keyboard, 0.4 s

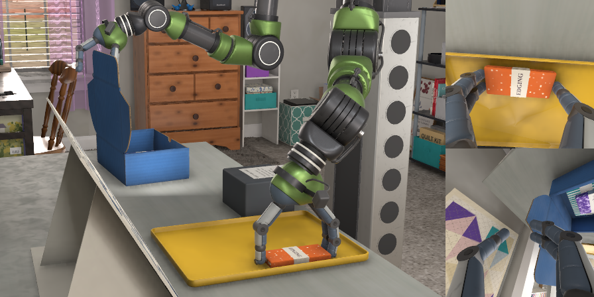R -343 226 1755, -43 72 -54, 90 38 -21, 33, tips 0 -26 145, 12 25 146, -12 24 146. L 123 436 1064, 0 100 1, -95 0 -32, 107, tips 0 62 145, 12 -62 146, -12 -62 146. Base. Camera 454, 0 24 97, 100 -1 0

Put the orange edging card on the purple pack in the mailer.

L> r9 x17 thumb 0 -7 1 index 0 7 1 middle 0 7 0
